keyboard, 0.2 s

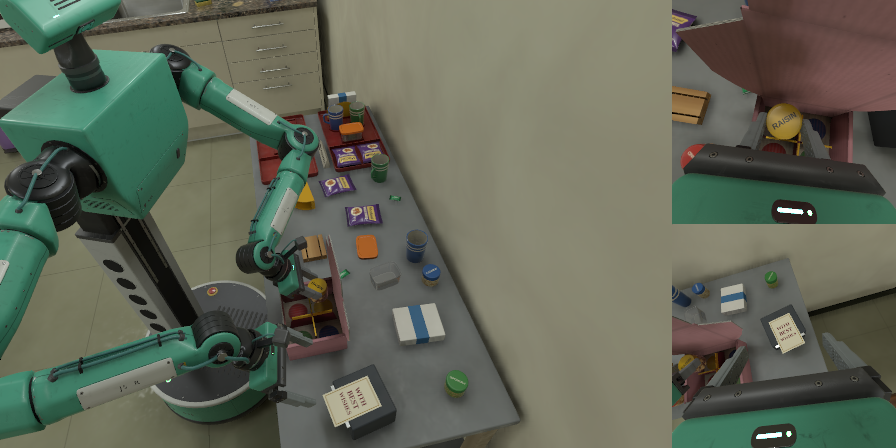R -97 782 344, 64 76 5, 9 0 -100, 110. L -105 922 638, 59 80 14, 21 2 -98, 50. Base. Camera 1045, -4 73 68, 100 5 0

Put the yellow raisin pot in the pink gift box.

L> d4 f27 w3 x4
